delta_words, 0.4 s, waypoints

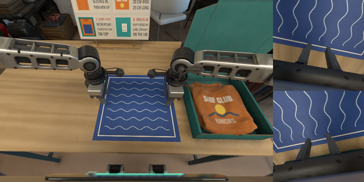R 136 448 275, 0 100 -1, 2 1 100, 41. L -140 447 282, 1 100 0, -2 0 -100, 39. Base. Head 0 55. Camera 1289, 0 82 57, 100 0 0

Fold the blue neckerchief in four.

R down 27 L down 27 near 2 tipaway 0 B500500500
